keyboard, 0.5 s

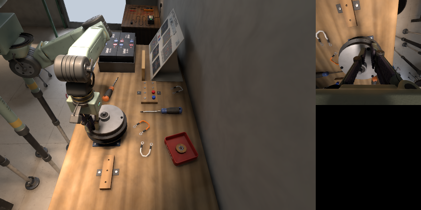R -199 518 369, 0 100 0, -100 0 8, 14. Camera 636, 5 73 68, 100 -7 0

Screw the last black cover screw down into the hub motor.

> a6 s2 q64
